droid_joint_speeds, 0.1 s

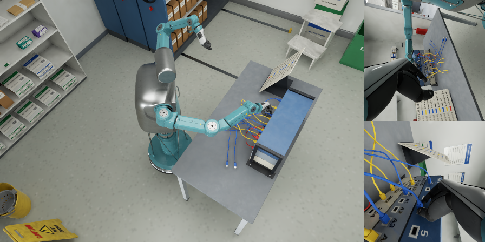R joints 89 21 -76 54 56 -41 -24, 768 -173 1020, 55 -33 -77, 60 80 9, 2, tips 15 35 123, 17 58 125, 7 45 62. L joints 95 94 -55 118 124 -68 -74, 411 349 1192, 65 1 -76, -1 100 0, 15, tips 15 -26 124, 15 -68 125, 6 -44 74. Torso joints 299. Base. Camera 260 -1094 2526, -5 52 -85, 100 -4 -9

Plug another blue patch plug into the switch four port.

[0.00, 0.00, 0.00, 0.00, 0.00, 0.00, 0.00, 1.00, 0.000, 0.000, 0.000, 0.000, 0.000, 0.000, 0.000, 0.000, 0.000, 0.00, 0.00, 0.00, 0.00, 0.00, 0.00, 0.00, 0.84, 0.000, 0.000, 0.000, 0.000, 0.000, 0.000, 0.000, 0.000, 0.000, 0.000, 0.000, 0.000, 0.00]
